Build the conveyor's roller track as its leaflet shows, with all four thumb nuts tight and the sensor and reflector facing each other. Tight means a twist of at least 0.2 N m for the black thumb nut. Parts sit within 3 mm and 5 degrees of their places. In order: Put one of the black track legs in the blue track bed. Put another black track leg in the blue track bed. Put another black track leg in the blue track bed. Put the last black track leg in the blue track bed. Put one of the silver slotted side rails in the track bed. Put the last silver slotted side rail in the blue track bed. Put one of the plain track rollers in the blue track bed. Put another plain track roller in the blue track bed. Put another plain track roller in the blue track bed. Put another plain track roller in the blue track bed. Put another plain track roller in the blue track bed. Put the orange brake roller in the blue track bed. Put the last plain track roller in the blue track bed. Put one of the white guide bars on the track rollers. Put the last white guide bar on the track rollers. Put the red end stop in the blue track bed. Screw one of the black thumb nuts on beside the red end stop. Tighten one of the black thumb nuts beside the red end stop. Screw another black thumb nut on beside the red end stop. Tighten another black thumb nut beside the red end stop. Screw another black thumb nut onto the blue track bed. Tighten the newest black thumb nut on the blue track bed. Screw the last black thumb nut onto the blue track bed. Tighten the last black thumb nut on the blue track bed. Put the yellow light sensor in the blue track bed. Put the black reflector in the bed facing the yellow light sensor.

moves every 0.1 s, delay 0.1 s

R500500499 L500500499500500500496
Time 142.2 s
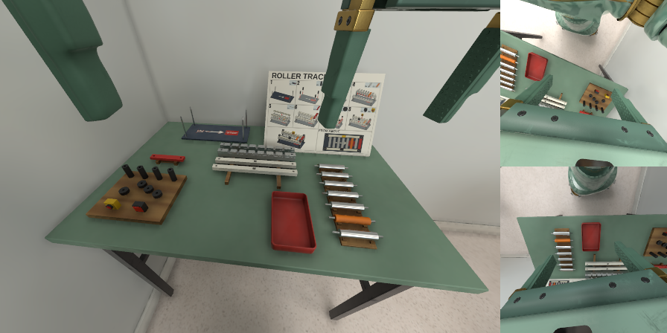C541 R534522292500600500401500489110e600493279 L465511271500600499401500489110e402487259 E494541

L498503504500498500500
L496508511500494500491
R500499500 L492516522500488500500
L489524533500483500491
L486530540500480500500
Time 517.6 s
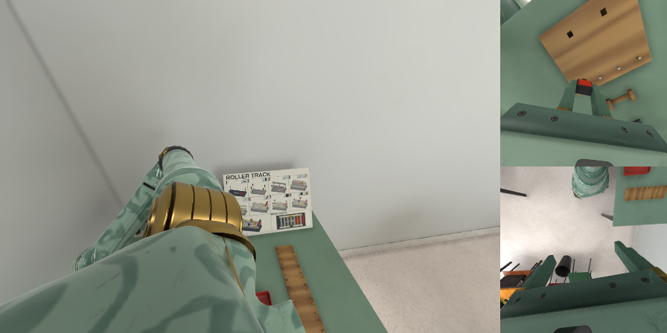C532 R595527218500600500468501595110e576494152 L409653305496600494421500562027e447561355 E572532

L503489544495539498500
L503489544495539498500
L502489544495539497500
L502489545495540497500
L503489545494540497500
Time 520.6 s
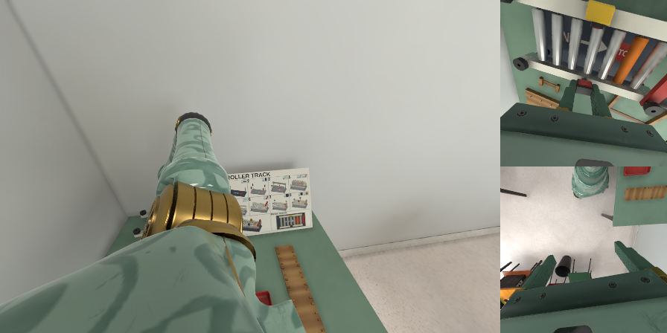C532 R595527219500600500468500595110e576494152 L414647375486596477595519526027e461540362 E572532

L501502501508500495500
L500504499512500493500
L500505498513500492500
L500506498512500493500
L500506498509500495500
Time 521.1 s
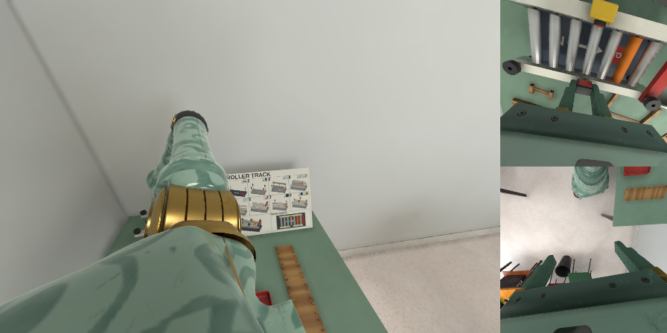C532 R595527219500600500468500595110e576494152 L413648374496600495596505528027e459538361 E572532

L500504499505500497500
hold
hold
hold
L501500500500500500515
hold
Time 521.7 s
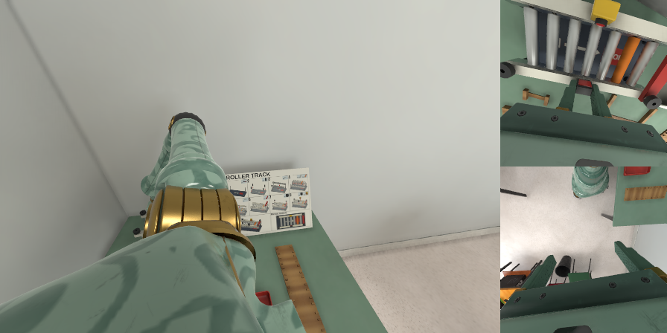C532 R595527218500600500468500595110e576494152 L413649373500600501596500528027e458539361 E572532

hold
L499500499
hold
hold
hold
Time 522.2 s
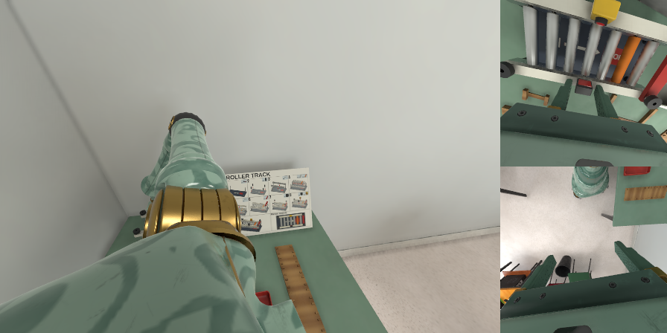C532 R595527218500600500468501595110e576494152 L413649373499600501596500528042e458539361 E572532

L500489500500500500515
L500477501500500500528
L499466505
L497462509
L495465513
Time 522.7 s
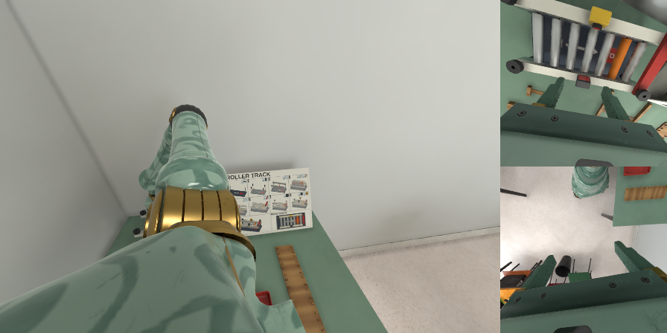C532 R595527218500600499468501595110e576493152 L413641374499600501596500528070e460533360 E572532

L495471515
L495473516
L495474516
L496476514
L497481511
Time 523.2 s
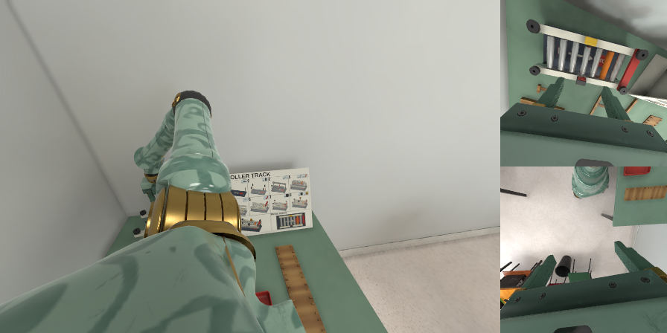C532 R595527218500600499468501595110e576494152 L411625382499600501596500528070e464526360 E572532

L498489507
L499496503
hold
hold
hold
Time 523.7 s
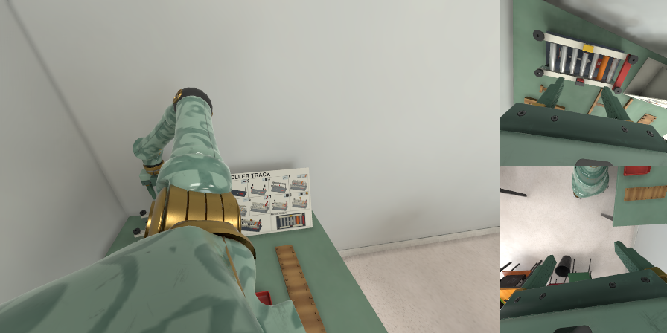C532 R595527218500600500468501595110e576494152 L410619385500600501596500528070e465524360 E572532

hold
hold
hold
hold
hold
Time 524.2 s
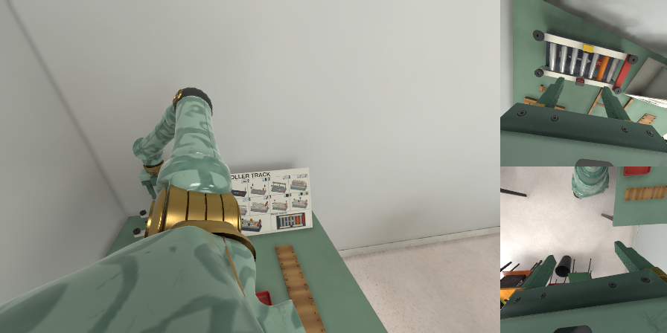C532 R595527218500600500468501595110e576494152 L410619385500600501596500528070e464524360 E572532

hold
hold
hold
hold
hold
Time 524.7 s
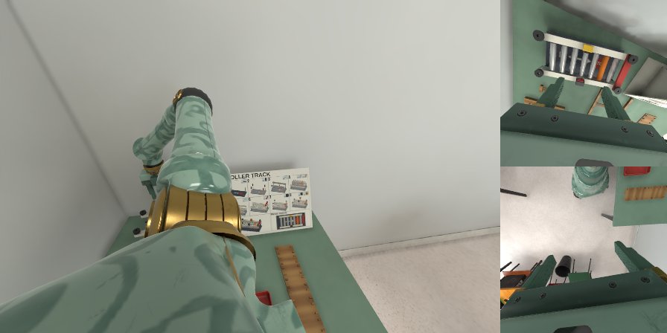C532 R595527218500600500468501595110e576494152 L410619385500600501596500528070e464524360 E572532

done
